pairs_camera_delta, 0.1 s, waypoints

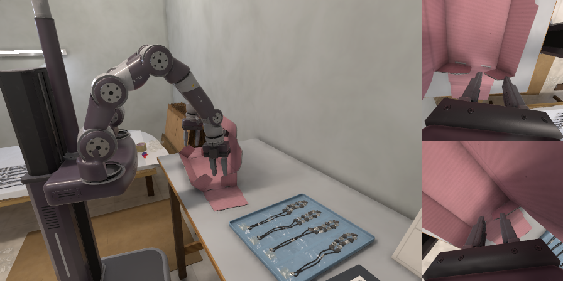R 35 124 938, 14 94 31, 95 -4 -32, 32. L -100 13 1202, -9 95 31, -96 0 -29, 46. Base. Camera 503, -3 -94 -34

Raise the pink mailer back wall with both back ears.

R: position x=+1 y=+8 z=+2 rotation rx=-0.1 ry=-0.3 rz=+1.2 grip=+1 | L: position x=+19 y=+11 z=+10 rotation rx=+0.0 ry=+0.1 rz=+0.1 | base forward=+0 left=+0 turn_left=+0.0
